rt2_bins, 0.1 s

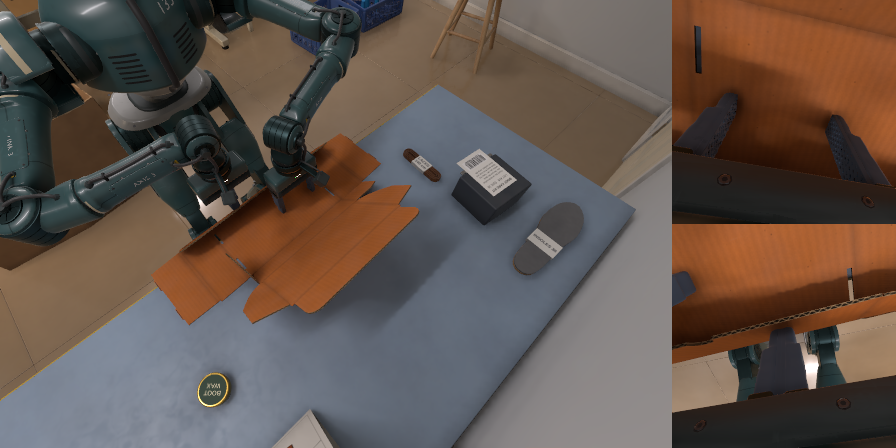R 414 -63 836, 1 1 -100, 0 -100 -1, 0. L 473 67 795, 1 0 -100, 2 -100 0, 81. Base. Camera 874 -157 1476, -36 31 -88, 67 74 -1

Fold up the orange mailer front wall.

0 128 128 128 128 128 128 255 128 128 128 128 128 128 66 128 128 128
